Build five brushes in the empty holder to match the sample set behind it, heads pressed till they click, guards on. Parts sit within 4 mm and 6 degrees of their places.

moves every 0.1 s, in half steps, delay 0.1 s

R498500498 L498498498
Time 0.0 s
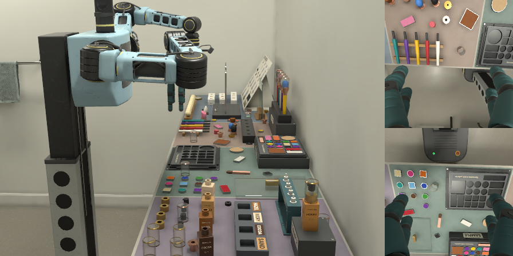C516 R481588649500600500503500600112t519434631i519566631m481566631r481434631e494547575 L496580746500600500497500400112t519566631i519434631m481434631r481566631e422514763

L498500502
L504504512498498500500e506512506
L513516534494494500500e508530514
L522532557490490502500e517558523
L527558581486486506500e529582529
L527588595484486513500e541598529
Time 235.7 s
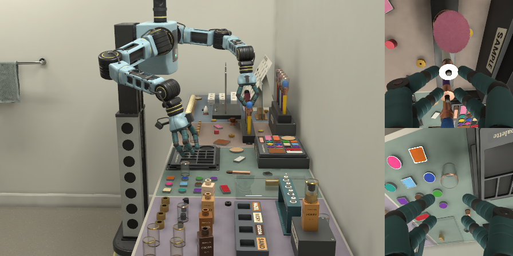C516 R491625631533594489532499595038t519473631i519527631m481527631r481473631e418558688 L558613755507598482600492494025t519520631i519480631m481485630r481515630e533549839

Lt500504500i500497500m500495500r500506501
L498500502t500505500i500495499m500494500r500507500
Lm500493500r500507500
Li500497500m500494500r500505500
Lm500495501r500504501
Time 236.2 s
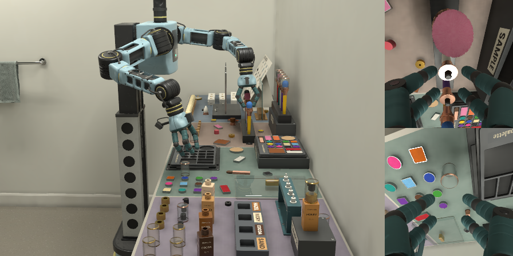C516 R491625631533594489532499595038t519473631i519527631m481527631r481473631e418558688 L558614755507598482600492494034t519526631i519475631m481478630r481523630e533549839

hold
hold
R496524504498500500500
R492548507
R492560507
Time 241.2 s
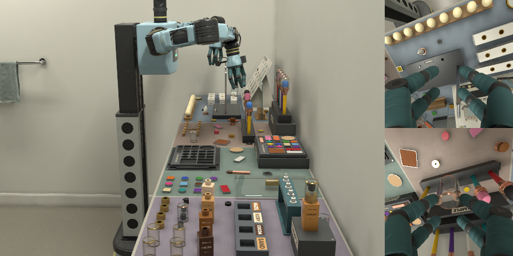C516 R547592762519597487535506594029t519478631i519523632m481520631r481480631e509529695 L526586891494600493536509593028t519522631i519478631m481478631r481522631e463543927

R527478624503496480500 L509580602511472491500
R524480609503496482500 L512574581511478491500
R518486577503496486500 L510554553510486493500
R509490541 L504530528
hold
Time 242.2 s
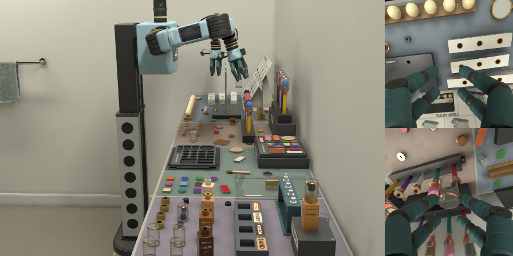C516 R553587786532594489533500595029t519478631i519523632m481520631r481480631e522525718 L529602910500600499520501598028t519522631i519478631m481478631r481522631e454544926

hold
L498498496
L498498494
hold
L498498496
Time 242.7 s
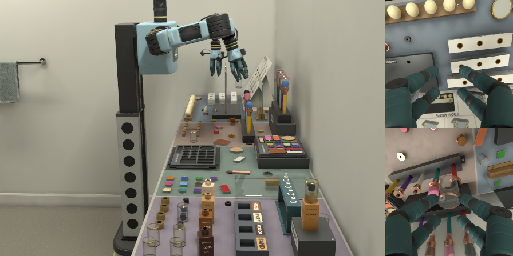C516 R553587786532594489533500595029t519478631i519523632m481520631r481480631e522525717 L529602910500600499520501598028t519522631i519478631m481478631r481522631e454544926

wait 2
R522500500e503498510
R544502503502500500500e505500514
R554502504
R548506503
R530514500
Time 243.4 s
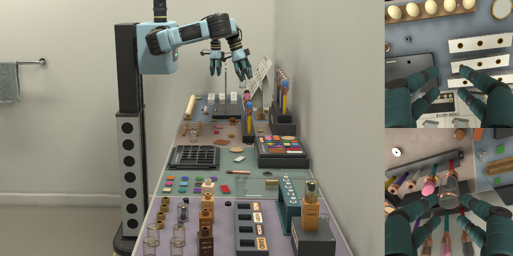C516 R559588787532594489533500594029t519478631i519523632m481520631r481480631e522525719 L529602910500600499520501598028t519522631i519478631m481478631r481522631e454544926

R512522499
R500532498
R498538498
R498542498
R498542498
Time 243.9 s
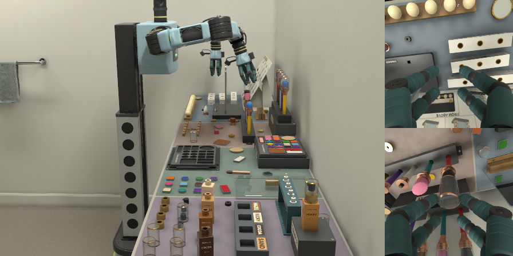C516 R563593787532594489533500594029t519478631i519523632m481520631r481480631e524528721 L529602910500600499520501598028t519522631i519478631m481478631r481522631e454544926

R498540498
R498536498i500498499
R496524498t500501500i500499500
Rt500499500i500501500m500501500r500499500
Rt500496500i500504500m500504500r500496500
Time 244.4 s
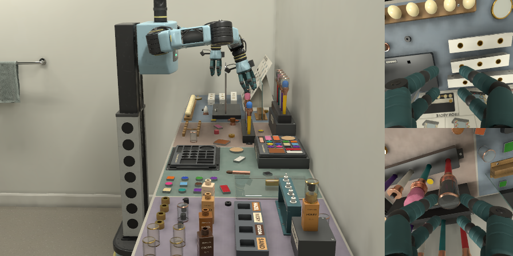C516 R563601787532594489533499594029t519478631i519523632m481520631r481480631e524533721 L529602910500600499520501598028t519522631i519478631m481478631r481522631e454544926

Rt500494500i500506500m500506500r500494500
Rt500496500i500505500
Ri500502500m500504500
Rr500498500
hold
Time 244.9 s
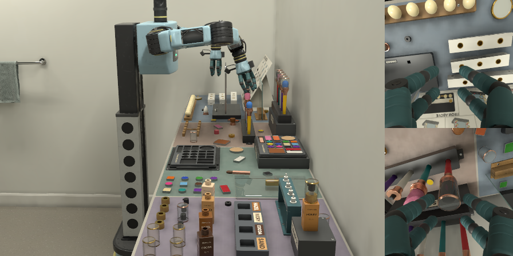C516 R563602787532594489533499595039t519473631i519528632m481526631r481474631e524533721 L529602910500600499520501598028t519522631i519478631m481478631r481522631e454544926

hold
hold
R498500496
R498500494
Ri500499499
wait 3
R492480499
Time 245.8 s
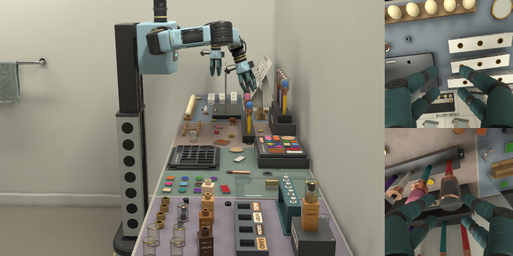C516 R563602787532594489533499595038t519473631i519527631m481527631r481473631e524533721 L529602910500600499520501598028t519522631i519478631m481478631r481522631e454544926

R484460497500502500500e493474492
R470450480502504500500
R459452457
R451464427504506502500
R447482404502506502500
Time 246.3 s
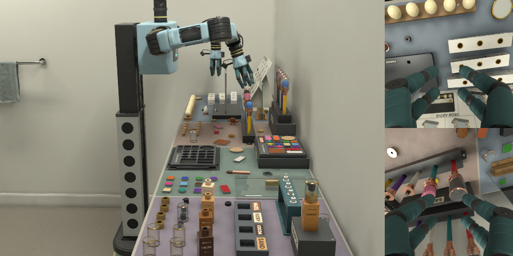C516 R557593781532594490535498594038t519473631i519527631m481527631r481473631e521528713 L529602910500600499520501598028t519522631i519478631m481478631r481522631e454544926

R450508391500510502500
R456534391498512502500
R467550408496514500500e457516437
R477552429494514500500e471516458
R487536459496510500500
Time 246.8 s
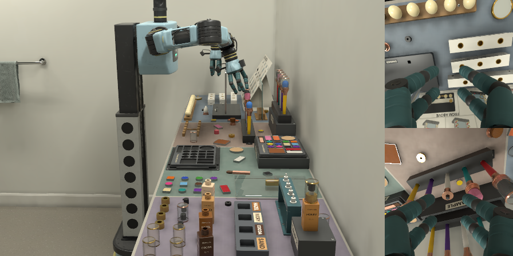C516 R550598762531594488541498591038t519473631i519527631m481527631r481473631e512530698 L529602910500600499520501598028t519522631i519478631m481478631r481522631e454544926

R493520480
hold
hold
hold
R498498498
B494496500
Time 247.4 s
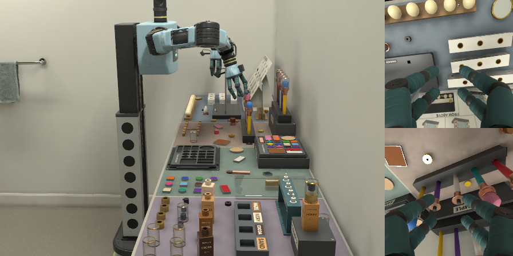C516 R549602758531594485544500590038t519473631i519527631m481527631r481473631e510532695 L529602910500600499520501598028t519522631i519478631m481478631r481522631e454544926

B483490500
B471484500
L487492493502500498500 B461478500
B454473500
B449470501
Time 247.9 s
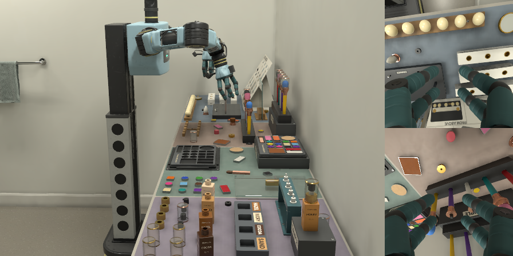C516 R534602751531594485544500590038t519473631i519527631m481527631r481473631e498532689 L515602903500600499520501598028t519522631i519478631m481478631r481522631e442544920

B447470501
B448470500
B452472500
B458476500
B467482500
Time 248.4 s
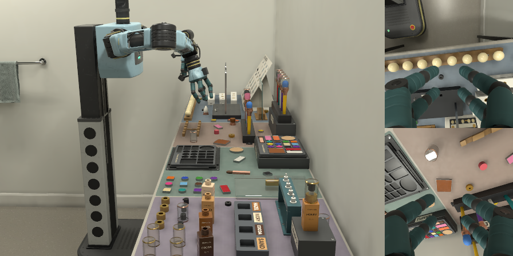C516 R506602737531594485544500590038t519473631i519527631m481527631r481473631e469532675 L486602889500600499519501598028t519522631i519478631m481478631r481522631e414544906

B478488500
B490494500
B499494500
B504487500
B505476501
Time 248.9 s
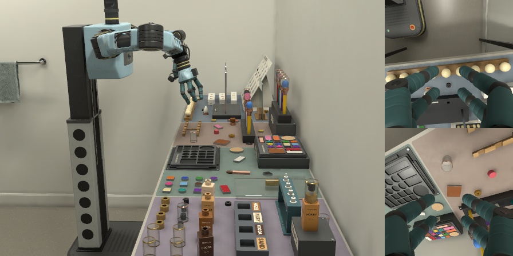C516 R498602733531594485544500590038t519473631i519527631m481527631r481473631e459532670 L478602884500600499519501598028t519522631i519478631m481478631r481522631e403544900

B506465501
B507455501
B509447501
B510442501
B511438501
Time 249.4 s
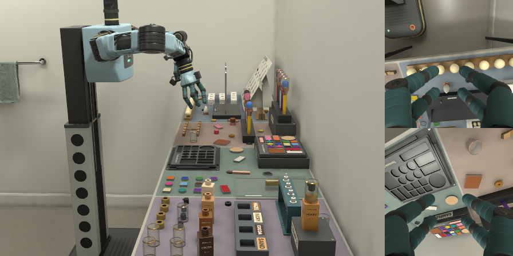C516 R500602709531594486544499590038t519473631i519527631m481527631r481473631e461532649 L480602861500600499519500598028t519522631i519478631m481478631r481522631e405544880

B511435501
B511434501
B511436501
B511440501
B510445501
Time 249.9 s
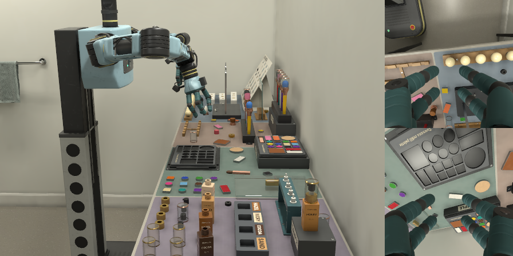C516 R505602671531594486543499590038t519473631i519527631m481527631r481473631e467532608 L484602822500600500519500598028t519522631i519478631m481478631r481522631e409544838

B508452501
B507460501
B505470501
B503481500
B502492500
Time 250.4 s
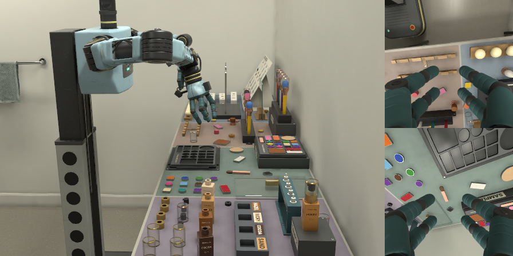C516 R507602652531594486543499590038t519473631i519527631m481527631r481473631e469532590 L486602803500600500518500598028t519522631i519478631m481478631r481522631e410544820

B505495500
L498502506 B514491501
B525482501
B534475500
B542469500
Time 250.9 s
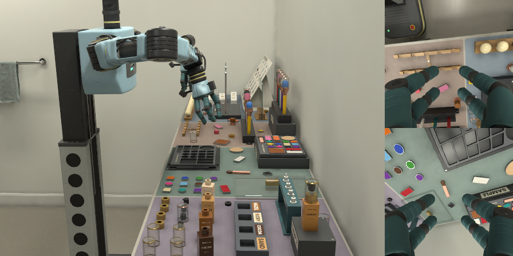C516 R513601648531594485543500590038t519473631i519527631m481527631r481473631e475532584 L492602799501600499518501598028t519522631i519478631m481478631r481522631e416544814

B547465501
B550463501
B550463501
B549464501
B544467501
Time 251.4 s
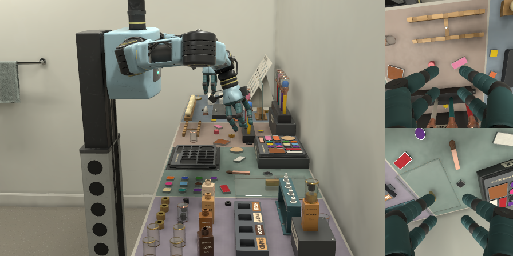C516 R540602626531594486543500590038t519473631i519527631m481527631r481473631e499532564 L518602777500600499518501598028t519522631i519478631m481478631r481522631e440544794

B538472501
B529479500
B519486500
B509494500
hold
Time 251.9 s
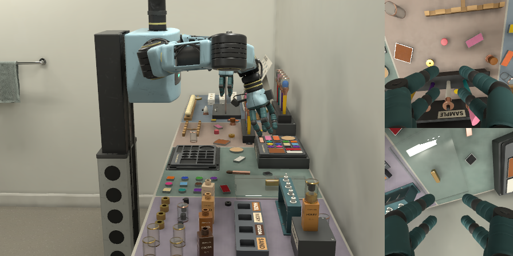C516 R556602612531594486543499590038t519473631i519527631m481527631r481473631e517532550 L533602764500600500518500598028t519522631i519478631m481478631r481522631e457544779

hold
hold
hold
hold
hold
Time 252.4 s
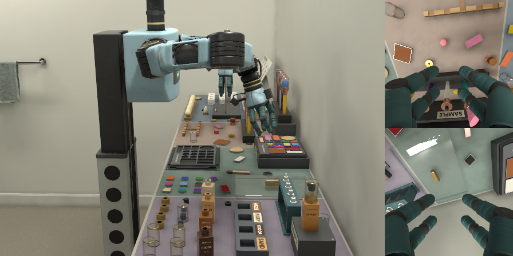C516 R555602613531594486543500590038t519473631i519527631m481527631r481473631e518532550 L533602765500600499518501598028t519522631i519478631m481478631r481522631e458544779

hold
hold
R504498466 L501520526
R512500431 L507542552
R521500397 L510564578500502498500
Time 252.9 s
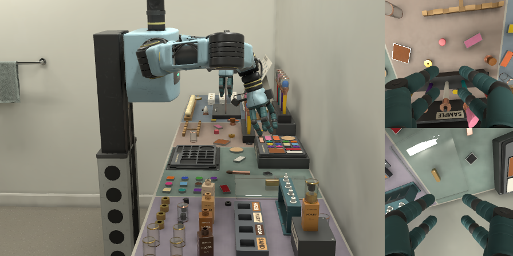C516 R557602609531594486542500591038t519473631i519527631m481527631r481473631e514532546 L534605768500600499518501598028t519522631i519478631m481478631r481522631e458544779

R522500381 L507574592500502496500
R523500375 L505578600500500494500
R523500373 L508580604500500494500
R525500370e422514456 L517582601
R525500370e428510466 L529582595e564512507
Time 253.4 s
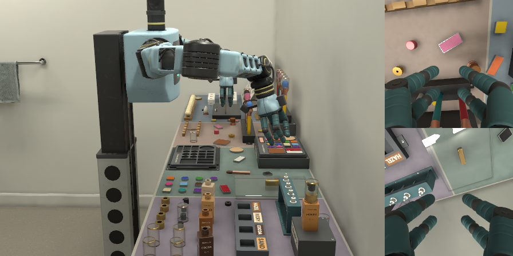C516 R561602585531594487542499591038t519473631i519527631m481527631r481473631e500535534 L536620787502600497519502598028t519522631i519478631m481478631r481522631e461543780

R525500370 L540576574506502502500
R525500374 L543564550506504504500
R522498389498502498500 L531538526506504504500
R517500407 L517518511
R509498441
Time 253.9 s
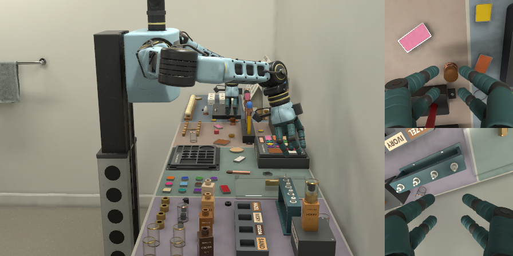C516 R567602559531594486543499590038t519473631i519527631m481527631r481473631e486538528 L543634800500600499520501598028t519522631i519478631m481478631r481522631e477545781

R502498470
hold
hold
hold
hold
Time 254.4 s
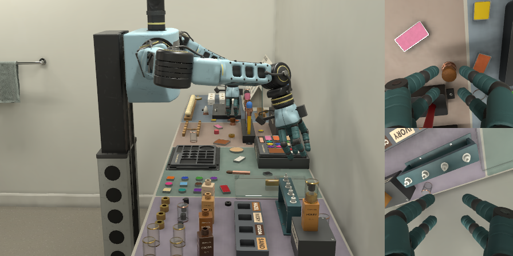C516 R568602554531594485543500590038t519473631i519527631m481527631r481473631e483539528 L544635800500600500521500598028t519522631i519478631m481478631r481522631e478545780

hold
hold
R496500502
hold
L498498498
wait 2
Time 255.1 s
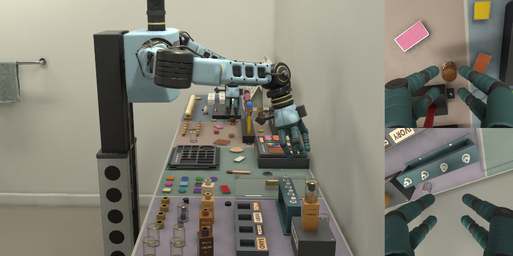C516 R568602554531594485543500590038t519473631i519527631m481527631r481473631e483539528 L544635800500600500521500598028t519522631i519478631m481478631r481522631e478545780

L498522500
L498544500
L498560500
L500556500
L498538500
hold
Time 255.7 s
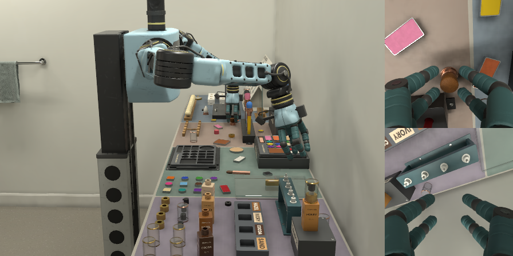C516 R568602554531594485543500590038t519473631i519527631m481527631r481473631e483539528 L544643800500600500521500598028t519522631i519478631m481478631r481522631e483546780

hold
Lt500495500i500504500m500505500r500495500
hold
Lt500495500i500504500
Lt500495500i500504500m500505500r500495500
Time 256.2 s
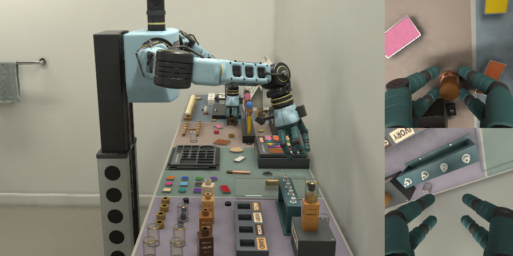C516 R568602554531594485543500590038t519473631i519527631m481527631r481473631e483539528 L544646800500600500520500598022t519519631i519480631m481481631r481519631e484547780

Lt500495500i500504500m500505500r500495500
Lt500495500i500504500
Lt500495500i500504500m500505500r500495500
Lt500495500i500504500m500505500r500495500
Lt500495500i500504500r500495500
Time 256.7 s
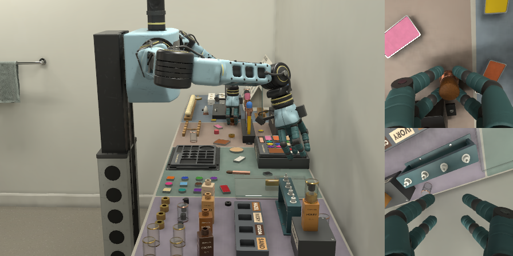C516 R568602554531594485543500590038t519473631i519527631m481527631r481473631e483539528 L544646800500600500520500598009t519511631i519486631m481488631r481512631e484547780

Lt500495500i500504500m500505500r500495500
Lt500495500i500504500m500505500r500495500
Li500504500m500505500r500495500
Li500502500
Lt499496498i500505498m500506497r500494497
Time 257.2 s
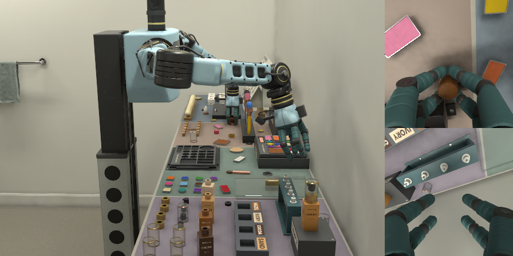C516 R568602554531594485543500590038t519473631i519527631m481527631r481473631e483539528 L544646800500600500520500598000t519505632i519490631m481492632r481507632e484547780

Lt499492496i500511495m500512494r500489494
Lt499491495i500513494m500514493r500487493
Li500512495r500488494
Lt499491496
hold
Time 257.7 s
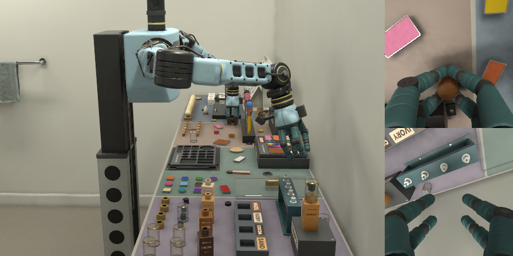C516 R568602554531594485543500590038t519473631i519527631m481527631r481473631e483539528 L544646800500600500520500598000t519505631i519492631m481493631r481505631e484547780

hold
R501504484500490500500 L498466500500504500500
R504508470500478500500 L492434498500510500500
R508514454500468500500 L476402493498522496500
R509516445500462500500 L457390482494532492500
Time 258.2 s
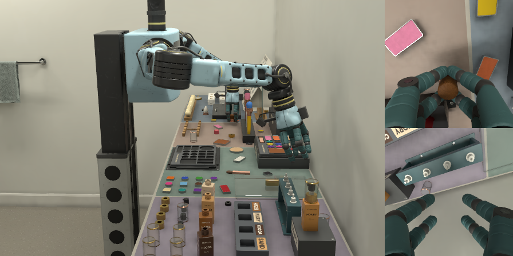C516 R569603550532594488534500594038t519473631i519527631m481527631r481473631e481540527 L543637800501600500526500597000t519504631i519492631m481493631r481505631e478545781

R511518441502460500500 L450388463494540492500
R511520441500460500500 L455394440496544492500e403498491
R511522443500460498500 L472404419500544494500e425502490
R509526447500460498500 L491412404502544496500e456502492
R503528450500458498500 L512422395504546498500e486502497
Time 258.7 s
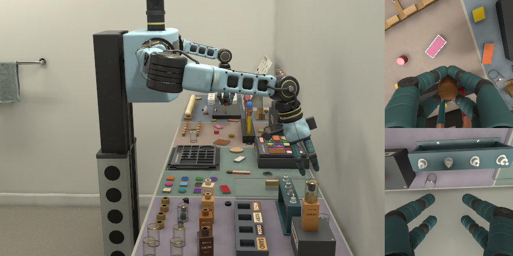C516 R572608538534594499504499600038t519473631i519527631m481527631r481473631e479541527 L536615787506600497554499584000t519504631i519492631m481493631r481505631e458544779

R497530452498460498500 L528430390504546500500
R492532460498464498500 L546440389506546500500
R488530471498472500500 L558454391506546502500
R489522483498482500500 L575472398504546504500
L587488407502544506500
